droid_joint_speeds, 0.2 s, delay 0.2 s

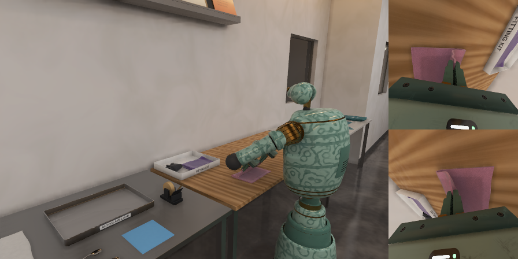R joints 43 42 -66 135 57 -106 18, 404 -122 80, 51 16 -85, -86 1 -51, 3. L joints 61 35 -84 131 66 -119 38, 407 108 78, 51 -1 -86, 86 -1 51, 4. Torso joints 321. Base. Camera -444 1450 706, 68 -70 -22, -71 -70 -1

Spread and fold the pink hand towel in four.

[-0.37, 0.05, -0.31, 0.11, -0.84, 0.13, 0.09, 1.00, -0.32, 0.02, -0.31, 0.12, -0.69, -0.04, 0.20, 0.95, 0.000, 0.000, 0.000, 0.00]
